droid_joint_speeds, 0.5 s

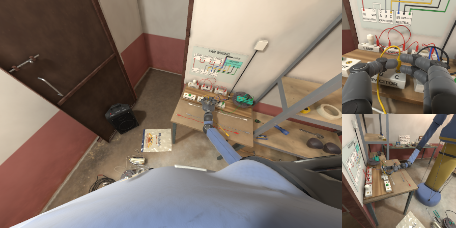R joints -1 24 -21 85 34 -7 114, 834 -444 855, 95 -29 -10, -28 -96 4, 3, tips 0 -14 159, 15 11 160, -15 13 161. Torso joints 933. Base. Camera 123 -12 1735, 53 -4 -84, -8 -100 0

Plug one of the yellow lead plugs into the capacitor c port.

[0.00, -0.01, 0.00, -0.03, 0.00, 0.02, 0.01, 1.00, 0.000, 0.000, 0.000, 0.000, 0.000, 0.000, 0.000, 0.000, 0.000, 0.000, 0.000, 0.000, 0.000]
